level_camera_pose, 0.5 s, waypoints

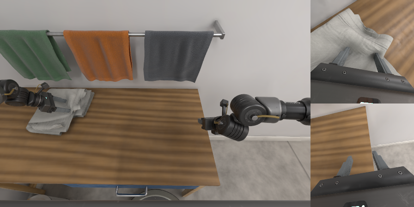R 250 590 356, -4 79 62, 100 0 7, 60. L -509 642 485, 51 79 35, 57 0 -82, 74. Base. Head 0 52. Camera 1520, 0 79 61, 100 0 0
R563648339496579562600500507060 L373660371551579535557500418074 B500500500 E500500

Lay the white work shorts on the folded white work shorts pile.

L381662371551579535557500418074
